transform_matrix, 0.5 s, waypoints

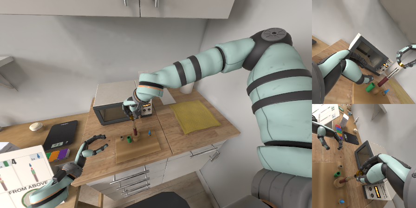R 439 -28 331, -1 -1 -100, 77 64 -1, 13, tips 12 26 105, 19 53 104, 4 50 101. L 401 110 249, 26 -96 -7, -97 -26 0, 33, tips 13 -16 104, 18 -62 106, 4 -62 105. Base. Camera 114 -26 673, 71 -24 -66, -30 -95 2
right matrix: -0.640 0.768 -0.010 0.439 0.768 0.640 -0.010 -0.028 -0.001 -0.014 -1.000 0.331; gripper: 0.013; thumb: 0.012 0.026 0.105; index: 0.019 0.053 0.104; middle: 0.004 0.050 0.101
left matrix: 0.017 -0.966 0.259 0.401 -0.063 -0.259 -0.964 0.110 0.998 0.000 -0.065 0.249; gripper: 0.033; thumb: 0.013 -0.016 0.104; index: 0.018 -0.062 0.106; middle: 0.004 -0.062 0.105
base: 0.000 0.000 0.000

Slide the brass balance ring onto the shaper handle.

right matrix: -0.646 0.763 0.028 0.436 0.762 0.646 -0.039 -0.028 -0.048 -0.004 -0.999 0.326; gripper: 0.000; thumb: 0.012 0.036 0.103; index: 0.019 0.049 0.102; middle: 0.004 0.047 0.099
